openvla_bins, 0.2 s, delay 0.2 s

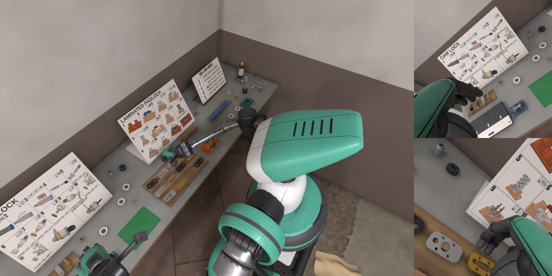R -195 131 1269, -2 61 79, -82 -46 33, 40, tips 15 20 124, 24 75 125, 7 74 125, -10 40 66, -21 39 59. L -274 355 675, 0 64 77, 82 44 -37, 96, tips 15 12 123, 21 -106 124, 4 -106 125, -13 -107 122, -28 -104 102. Base. Camera 1127, 0 -64 -77

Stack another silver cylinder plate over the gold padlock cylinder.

121 138 132 128 128 128 107 128 128 128 128 128 128 128 128 128 128 128 128 128 128 128 128 128 128 128 128 128 255 128 128 128 128 128 128 128 128 128 128 128 128 128 128 128 128 128 128
